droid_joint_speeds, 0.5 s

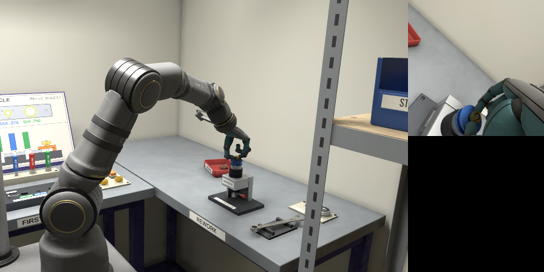R joints 30 22 52 93 -46 48 51, 561 77 139, -2 0 -100, 98 -20 -2, 8, tips 14 25 90, 15 53 90, 6 38 53. Torso joints 527. Base. Camera -156 -685 466, 60 77 -24, 80 -60 4

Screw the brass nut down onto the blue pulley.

[0.30, 1.07, 0.80, -0.68, 0.35, 0.69, -2.56, 0.91, 0.000, 0.000, 0.000, 0.000, 0.000, 0.002, 0.000, -0.001, 0.009, 0.000, 0.000, 0.000, 0.000]
